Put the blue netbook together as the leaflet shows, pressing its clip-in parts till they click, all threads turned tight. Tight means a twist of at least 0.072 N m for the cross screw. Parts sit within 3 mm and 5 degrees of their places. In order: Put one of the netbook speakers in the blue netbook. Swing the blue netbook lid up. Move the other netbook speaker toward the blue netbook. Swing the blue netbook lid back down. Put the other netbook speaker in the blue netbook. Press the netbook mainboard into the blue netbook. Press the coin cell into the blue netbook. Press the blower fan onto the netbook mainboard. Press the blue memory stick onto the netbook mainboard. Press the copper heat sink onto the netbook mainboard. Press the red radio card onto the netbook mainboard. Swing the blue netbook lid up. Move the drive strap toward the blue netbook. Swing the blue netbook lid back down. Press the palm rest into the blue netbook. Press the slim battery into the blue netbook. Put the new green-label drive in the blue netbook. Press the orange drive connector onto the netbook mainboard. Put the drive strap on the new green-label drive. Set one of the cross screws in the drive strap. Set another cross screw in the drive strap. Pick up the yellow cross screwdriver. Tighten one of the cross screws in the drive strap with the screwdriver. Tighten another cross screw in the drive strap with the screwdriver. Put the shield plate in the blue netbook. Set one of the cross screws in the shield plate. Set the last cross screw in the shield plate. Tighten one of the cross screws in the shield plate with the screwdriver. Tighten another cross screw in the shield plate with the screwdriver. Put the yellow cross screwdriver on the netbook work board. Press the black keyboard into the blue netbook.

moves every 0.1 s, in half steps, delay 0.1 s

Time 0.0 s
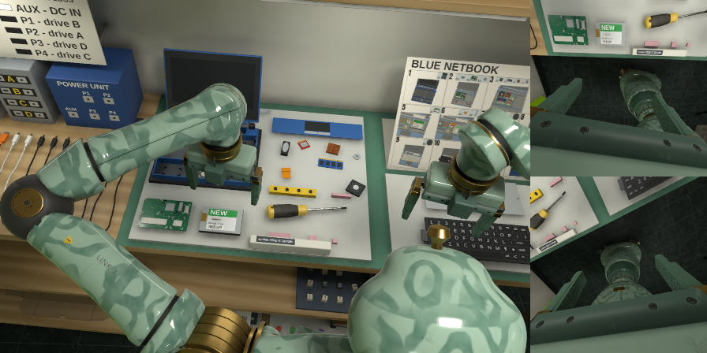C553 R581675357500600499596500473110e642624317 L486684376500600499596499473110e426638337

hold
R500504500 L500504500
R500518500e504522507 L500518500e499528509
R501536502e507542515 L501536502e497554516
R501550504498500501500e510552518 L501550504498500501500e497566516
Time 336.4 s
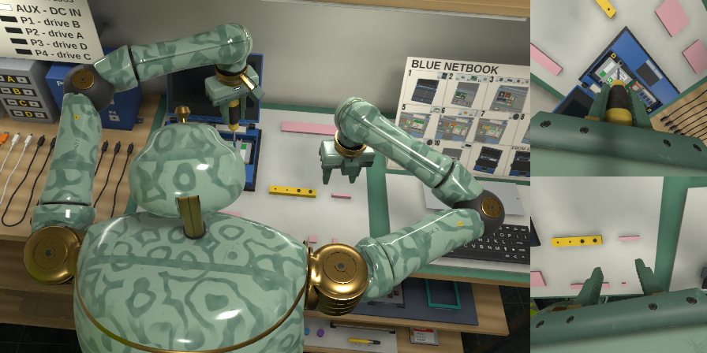C553 R549722413499600505599501510052e607687371 L487705445501600499417500445029e420656416

L497498505500402500500e508472485
L497498503500408500500e503490495
L498498501500432500500e499504503
L498498501500456500500
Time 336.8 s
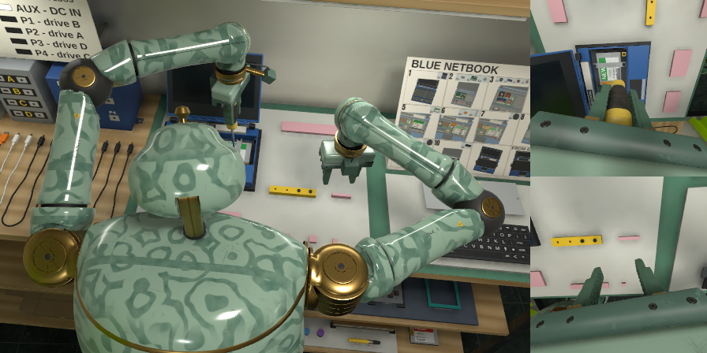C553 R549722413499600505599501510052e607687371 L486705446501600500480500402029e420651413

L498498501500478500500
L499498498
hold
hold
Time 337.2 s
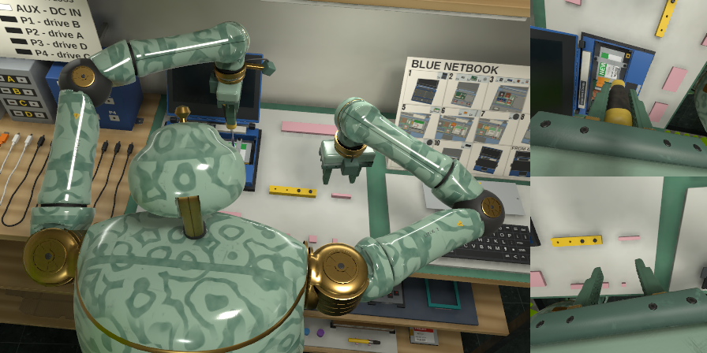C553 R549722413499600505599501510052e607687371 L486705446501600500494500400029e420651413

hold
hold
hold
L500500500
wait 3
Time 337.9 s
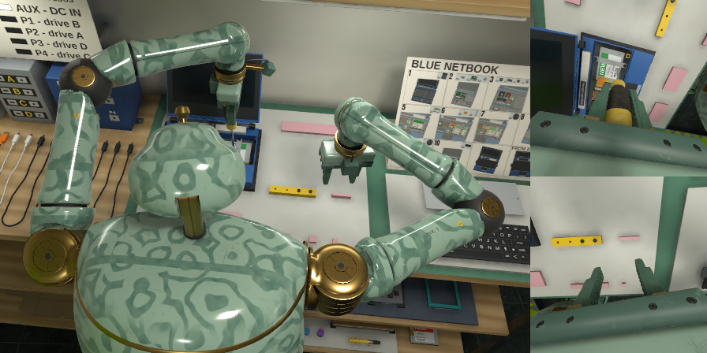C553 R549722413499600505599501510052e607687371 L486705446501600500493500400029e420651413

L503500491501502502500
L504504486501506502500
L504510480501508502500
L502512479500508500500
L500512481500506500500
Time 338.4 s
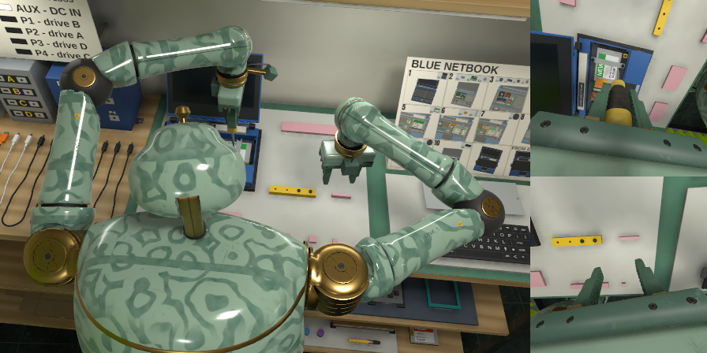C553 R549722413499600505599501510052e607687371 L487707444500600500490500401029e421651413

L501506489500504500500
L501502496
hold
hold
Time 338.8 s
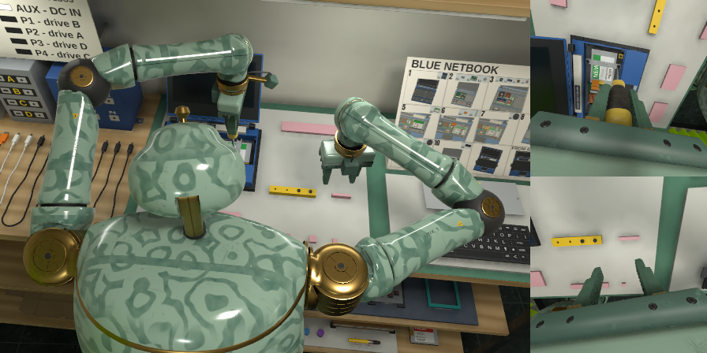C553 R549722413499600505599501510052e607687371 L487709441500600500487500401029e420652414

hold
L499500498
L499504498
L500506500
L498508501
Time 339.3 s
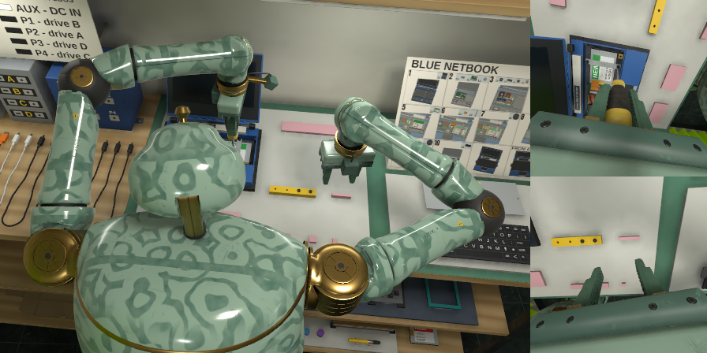C553 R549722413499600505599501510052e607687371 L487709441500600500487500401029e420652414

L498508501
L499508498
L498508501
L497498499500500500500
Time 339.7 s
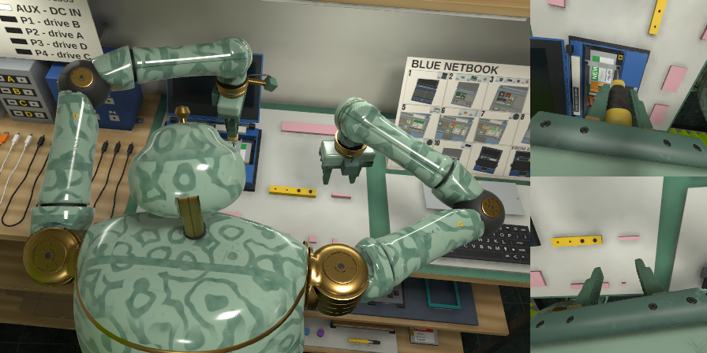C553 R549722413499600505599501510052e607687371 L487711441500600500487500401029e419653414

L496498501
L499498498501500502500
L499498498
hold
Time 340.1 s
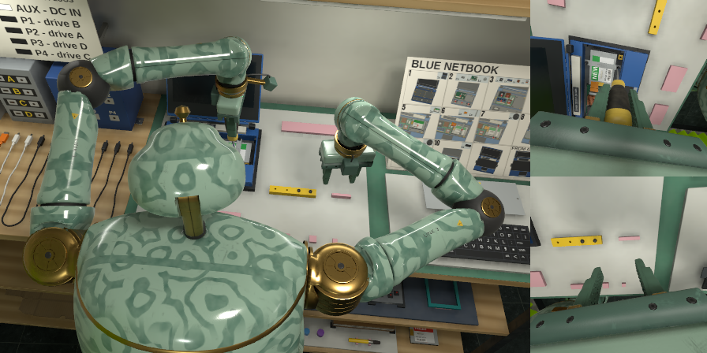C553 R549722413499600505599501510052e607687371 L487711441500600500487500401029e419653414

hold
L498502501
L498504501501506502500
L497504499503530501500
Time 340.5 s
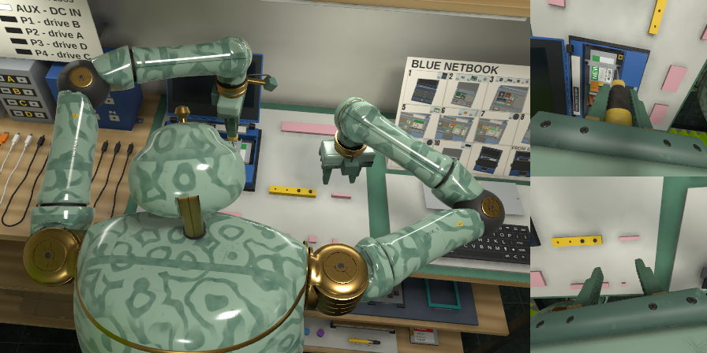C553 R549722413499600505599501510052e607687371 L487710441501600500486500401029e419653414

L496504501501556502500
L497504503501578502500
L499502503501590504500
L498502501503594503500
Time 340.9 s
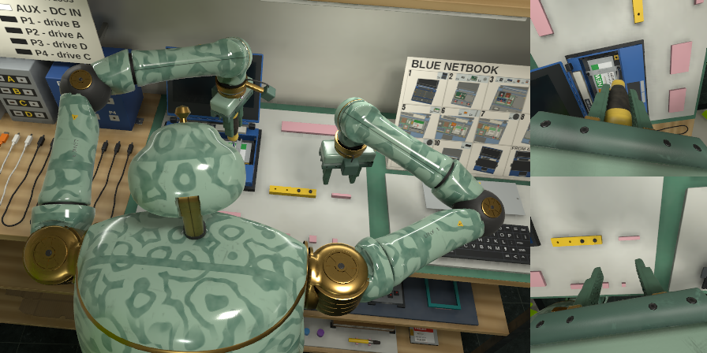C553 R549722413499600505599501510052e607687371 L487711441500600499439500421029e418659418

L497502503503592501500
L499502503503568501500
L500500500500492500500
L499500498
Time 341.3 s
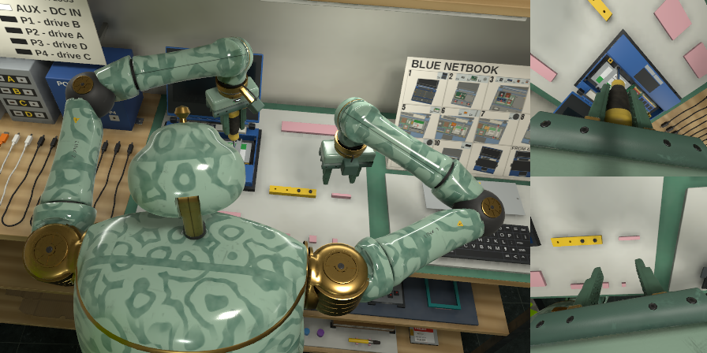C553 R549722413499600505599501510052e607687371 L487711441500600499411500454029e418664419

hold
hold
hold
L498496501500498500500
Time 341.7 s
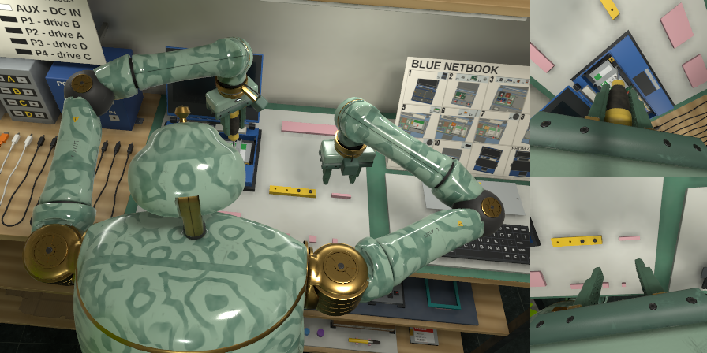C553 R549722413499600505599501510052e607687371 L487711441501600499418500442029e418663419

L498492501500496500500
L498488501500494500500
L499486498
L501490497500498500500
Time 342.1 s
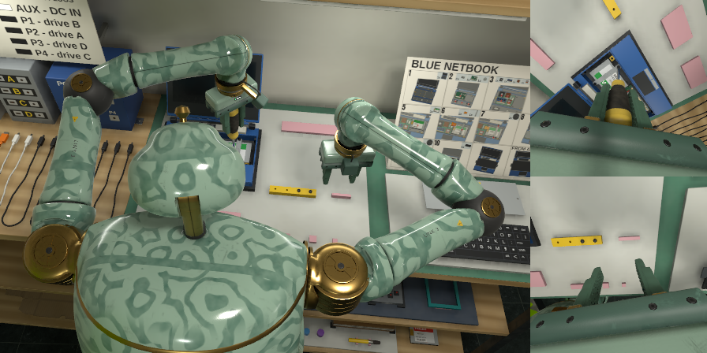C553 R549722413499600505599501510052e607687371 L486709442501600499420500440029e418662419

hold
hold
hold
L499500498
L497504499
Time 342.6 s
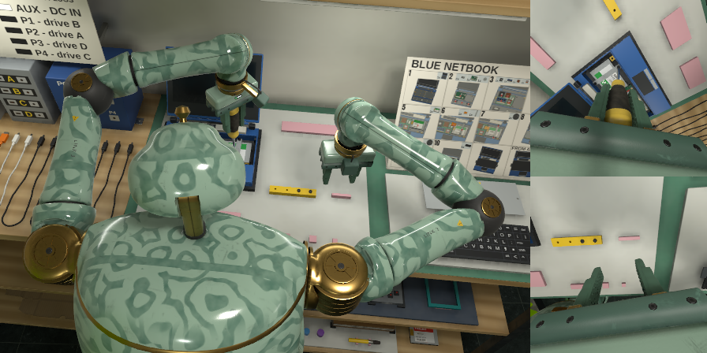C553 R549722413499600505599501510052e607687371 L487709442501600499420500439029e418661418

L497506499
L498508501
L500508500
L499508498
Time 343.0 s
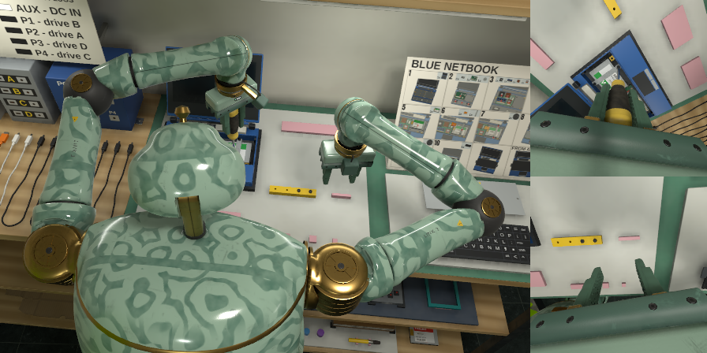C553 R549722413499600505599501510052e607687371 L486710442501600499420500440029e417662419

L499508498
L499498498
hold
hold
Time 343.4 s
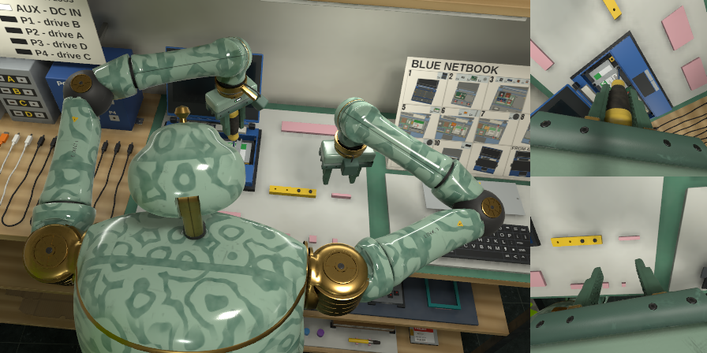C553 R549722413499600505599501510052e607687371 L487711442501600499420500440029e417663419

hold
hold
L500498500
hold
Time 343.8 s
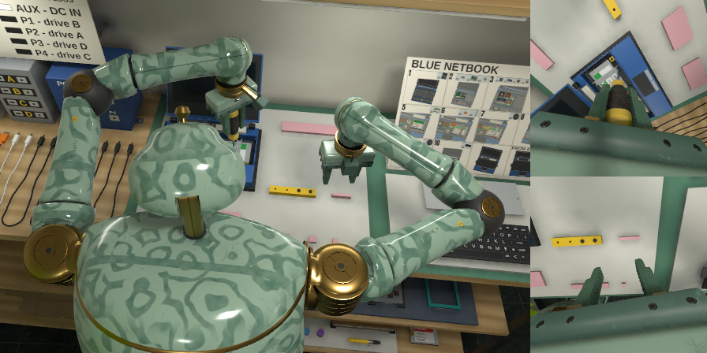C553 R549722413499600505599501510052e607687371 L487711441501600499420500439029e417662419

L498500501
L499502498503502501500
L499502498503512501500
L499502498503524501500
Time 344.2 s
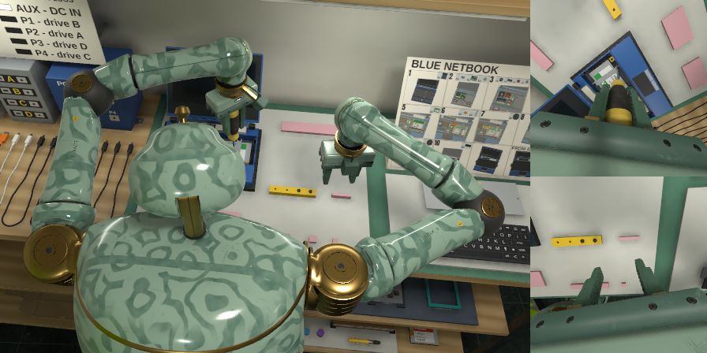C553 R549722413499600505599501510052e607687371 L487711441501600500418500442029e418663419

L498502501500532500500
L499502503500534500500
L499502503500534500500
L500502500503532501500
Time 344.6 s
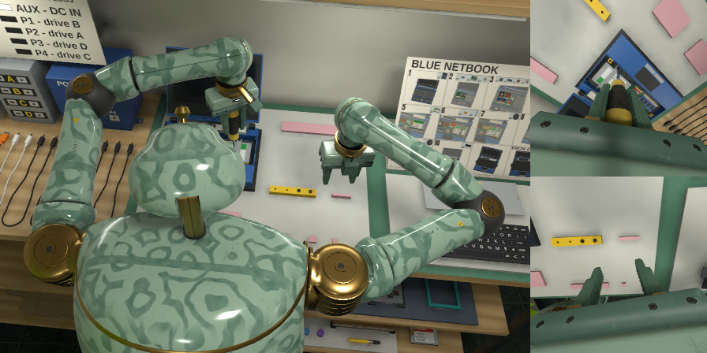C553 R549722413499600505599501510052e607687371 L487711442501600499409500460029e418665420

L500500500500488500500
hold
hold
hold
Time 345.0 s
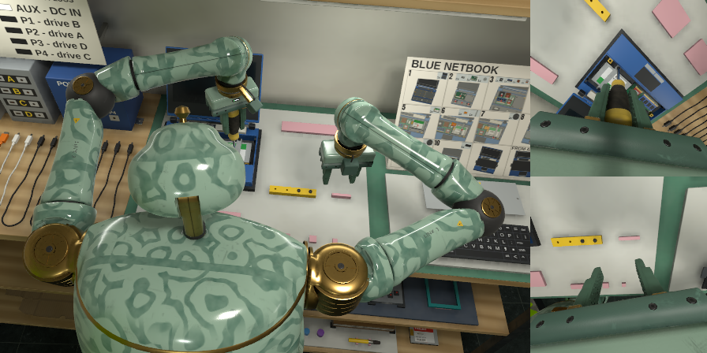C553 R549722413499600505599501510052e607687371 L487711442501600499410500457029e418665420

hold
L499496496502498499500
L499492498500496500500
L499488498500494500500
L500486500500494500500
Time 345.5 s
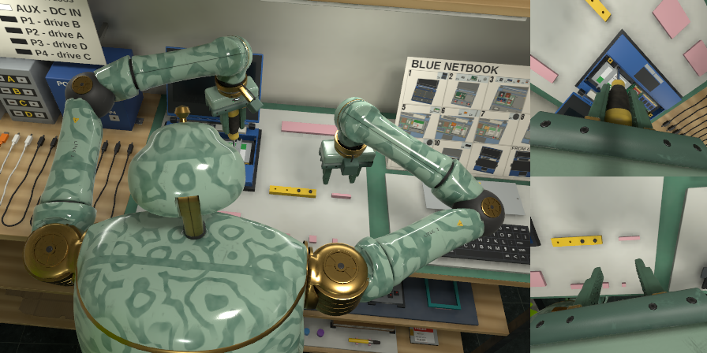C553 R549722413499600505599501510052e607687371 L487710442501600499410500456029e418665420

hold
hold
L499498498
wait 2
L499496503500494500500
L500492508500486500500
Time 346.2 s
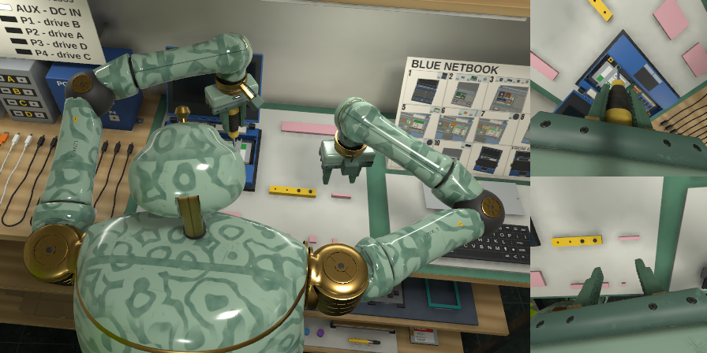C553 R549722413499600505599501510052e607687371 L487709442501600499411500454029e418663419

L500490519500466500500
L499488532500444500500
L502490539503426501500
L502492546503418501500
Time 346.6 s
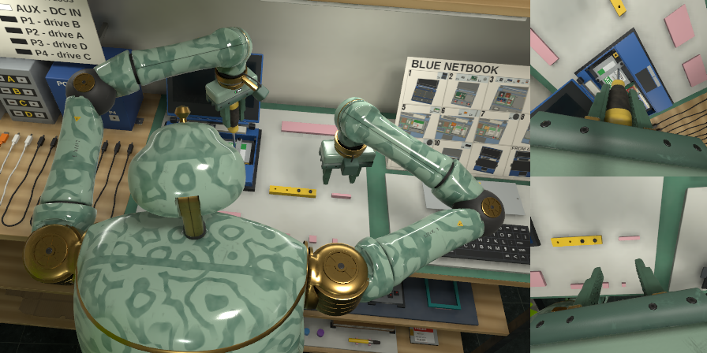C553 R549722413499600505599501510052e607687371 L487707447501600499430500429029e421660418

L502494546503416501500
L498496547500422500500e531504499
L499498536500440500500e524514503
L498500520502462499500e513516507
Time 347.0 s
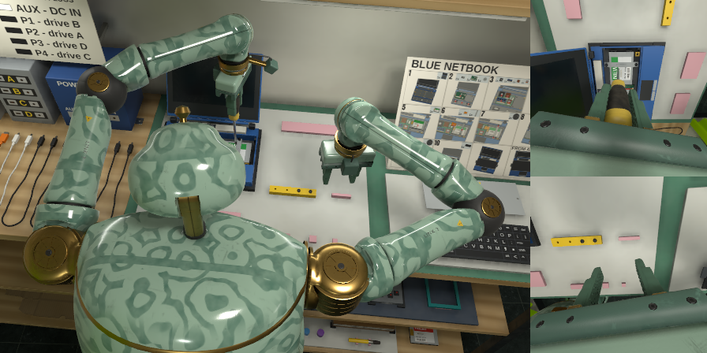C553 R549722413499600505599500510052e607687371 L487706456500600500476500403029e426659417

L500498508503482501500
hold
hold
L501498496500500500500
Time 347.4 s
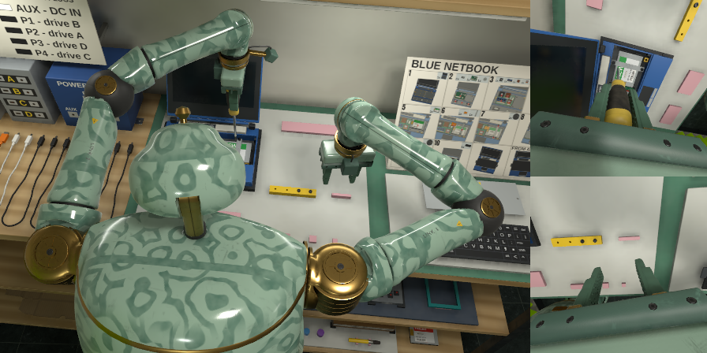C553 R549722413499600505599500510052e607687371 L487706459500600500493500400029e428661417

hold
hold
L501500504
L503502510500502500500
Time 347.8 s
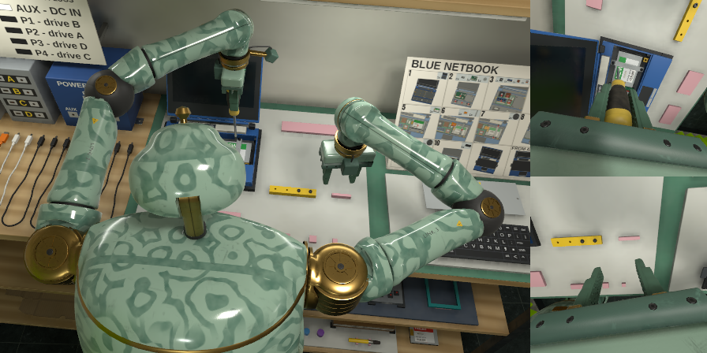C553 R549722413499600505599501510052e607687371 L487706459500600500493500400029e428661417

L505506517
L507508521500502500500
L505508515e513522502
L500506506502502499500e502520508
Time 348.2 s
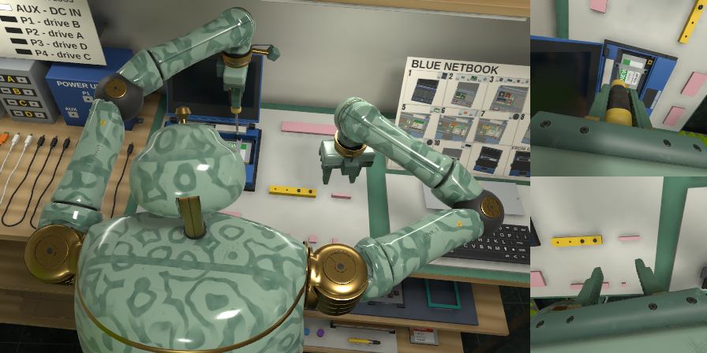C553 R549722413499600505599501510052e607687371 L488707462500600499492499400029e432663417

L498502501e495510504
hold
hold
hold
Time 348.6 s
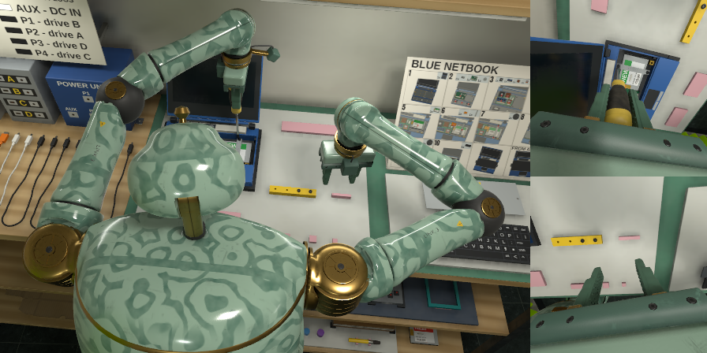C553 R549722413499600505599501510052e607687371 L488708463500600500491500400029e433666418

hold
hold
hold
L500502500
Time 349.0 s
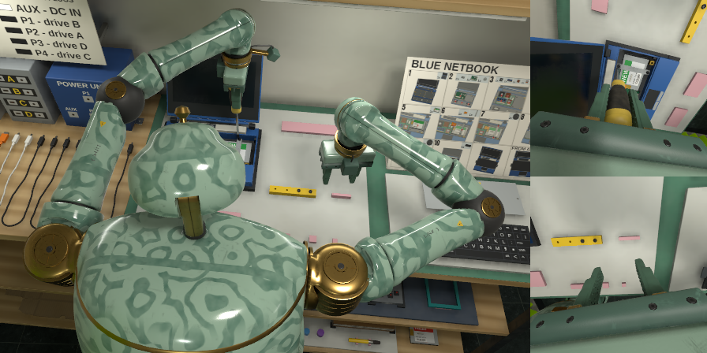C553 R549722413499600505599501510052e607687371 L488708463500600500491500400029e432666418

L499506498
L501508497
L501508497
L501510497
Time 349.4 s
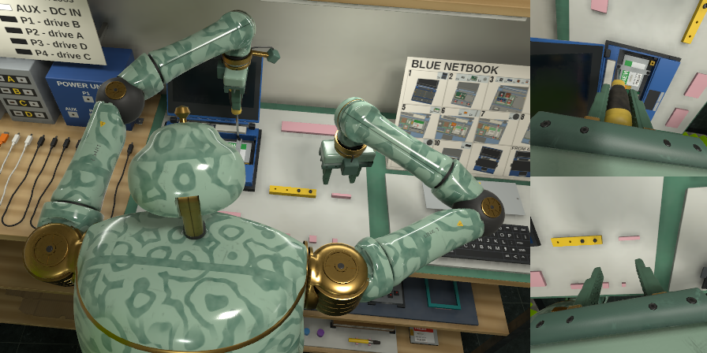C553 R549722413499600505599501510052e607687371 L488709463500600501491501400029e432666418

L500498500
hold
hold
hold
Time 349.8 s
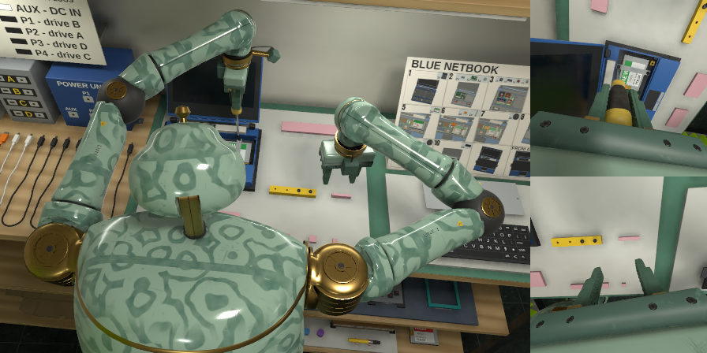C553 R549722413499600505599501510052e607687371 L489709463500600500491500400029e433666418

hold
hold
L499502498
L499502498500504500500
L497504499500532500500
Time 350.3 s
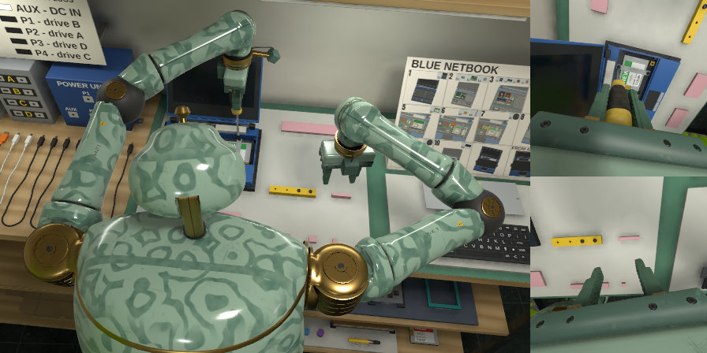C553 R549722413499600505599501510052e607687371 L489709463500600500490500400029e432666418

L499502503498564501500
L497502503498586501500
L498502501501600502500
L499502503501606502500
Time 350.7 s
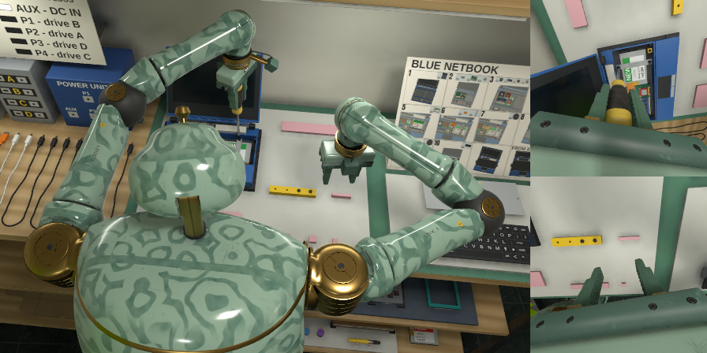C553 R549722413499600505599501510052e607687371 L489710463501600499445500416029e432670419

L499500503501606502500
L499502504501606502500
L501502502503606501500
L501502502503606501500
